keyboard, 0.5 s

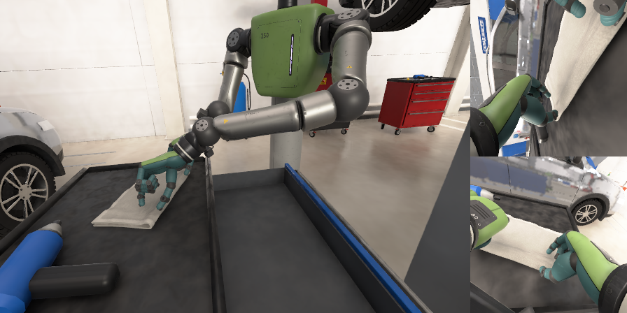R -190 304 601, -14 92 -37, -98 -8 18, 19, tips 15 23 124, 15 71 125, 6 44 74, -10 41 66, -21 39 59. L -218 305 433, -21 77 -60, 97 9 -23, 19, tips 15 -23 124, 15 -71 125, 6 -43 74, -10 -40 66, -22 -39 59. Camera 1163, -2 40 92, 100 4 0

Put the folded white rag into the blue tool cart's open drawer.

R> d2 r6 s1 k1 q1 l2 x1 L> d2 r5 s1 k1 q1 l2
